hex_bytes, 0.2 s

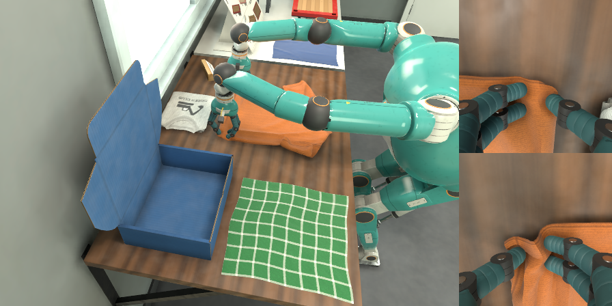R 45 807 1145, 0 100 0, 98 0 -18, 18, tips 0 -19 145, 12 17 146, -12 16 146. L -9 806 882, -1 100 1, -98 -1 20, 19, tips 0 19 145, 12 -17 146, -12 -17 146. Base. Camera 825, 1 72 70, 100 -1 0

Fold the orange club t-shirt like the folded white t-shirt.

800800800800800800DF880084E7EE8007C97EB8007D67EF800800800800800800FFF8007517BF80087C7D880087D7CF800800800
